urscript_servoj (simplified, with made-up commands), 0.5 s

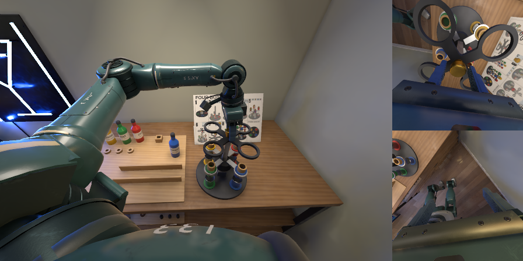R joints -7 125 39 117 -45 96 -136, 310 -278 459, 0 0 -100, 0 -100 0, 110. L joints 99 36 -92 98 -82 84 0, 482 114 281, 6 -14 -99, 87 49 -2, 50. Torso joints 439. Base. Head 30 40. Camera 103 43 597, 66 38 -64, 50 -87 0
right: servoj([-0.1138, 2.1872, 0.6720, 2.0441, -0.7879, 1.6786, -2.3698])
right: rq_move(0)
left: servoj([1.7211, 0.6313, -1.6051, 1.7021, -1.4283, 1.4624, 0.0080])
left: rq_move(139)
set_torso([0.439])
set_base([0.000, 0.000, 0.0000])
set_head([0.5233, 0.6991])

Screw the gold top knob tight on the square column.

right: servoj([-0.1115, 2.1912, 0.6755, 2.0365, -0.7826, 1.6849, -2.3726])
left: servoj([1.7936, 0.5788, -1.6824, 1.7296, -1.4955, 1.4957, 1.2188])
set_torso([0.437])
set_base([0.000, 0.000, -0.0002])
set_head([0.5218, 0.6988])
